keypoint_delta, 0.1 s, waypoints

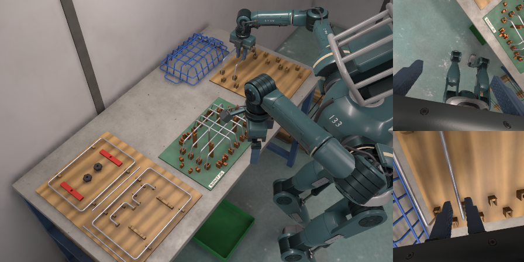R 179 1178 1445, 0 100 0, 80 0 -59, 21. L 135 861 676, 0 100 0, 3 0 100, 110. Base. Camera 1290, -2 77 64, 100 3 0

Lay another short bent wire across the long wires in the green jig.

R501521498499499503499500503 L500500500 B500500500
